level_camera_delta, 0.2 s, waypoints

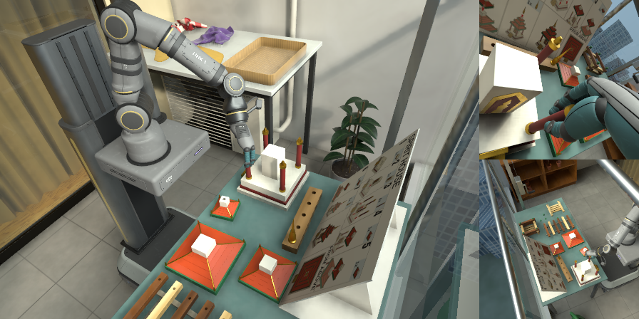R -21 592 671, -2 100 -2, 24 -2 -97, 8, tips 12 28 104, 17 49 105, 4 48 106. Camera 708, -5 66 75, 100 8 0

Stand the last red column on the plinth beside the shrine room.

R500501500500500500502t500499500i500502500m500502500
